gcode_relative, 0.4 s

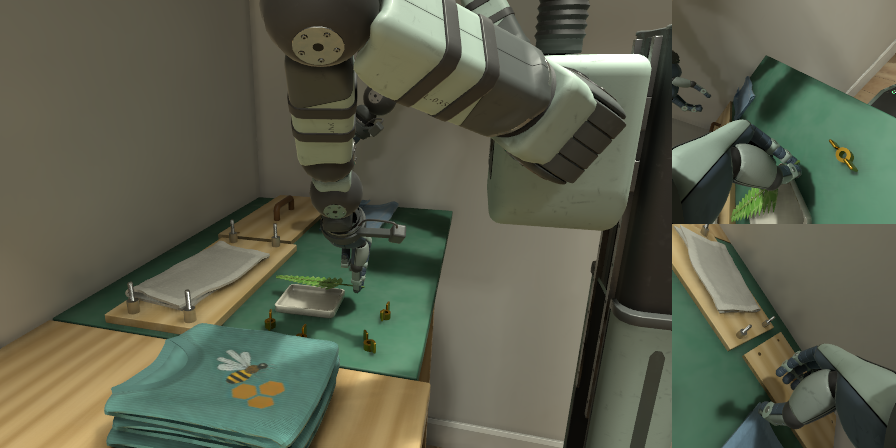R 448 -215 140, 1 -1 -100, 99 15 1, 35, tips 12 15 104, 18 63 105, 3 63 105, -11 64 102. L 319 90 46, 0 0 -100, -4 100 0, 0, tips 12 -32 105, 15 -43 105, 5 -37 59, -8 -34 53. Base. Camera 159 783 378, 26 -91 -31, -96 -27 -1

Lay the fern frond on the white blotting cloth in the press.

T1 G91 G1 X0.0 Y0.0 Z0.0 A0.0 B0.0 C0.0 S34.9
T2 G91 G1 X-0.1 Y1.1 Z58.3 A0.4 B-0.1 C0.0 S0.0
T2 M100 (middle) 0.0 -0.1 -2.4
T2 M100 (ring) 0.0 0.0 -2.0
